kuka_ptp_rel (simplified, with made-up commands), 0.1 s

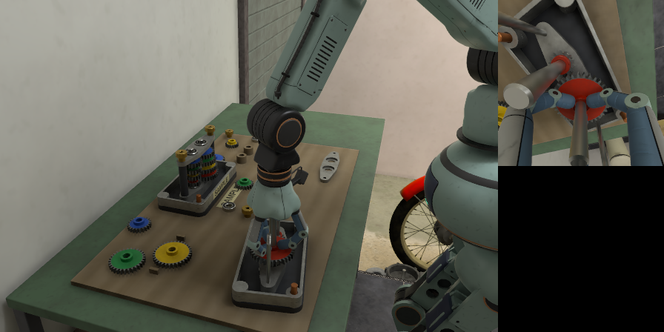R joints -42 44 102 -11 30 -79, 363 340 838, 2 -2 -100, -66 75 -3, 18, tips 0 -18 132, 16 8 133, -14 8 132. Torso joints 303. Base. Camera 167 985 1353, 31 -84 -45, -94 -35 -1

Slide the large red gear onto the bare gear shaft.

PTP_REL {A1 0.03, A2 0.45, A3 -0.06, A4 -0.11, A5 -0.39, A6 -1.34}
GRIP(4.0)
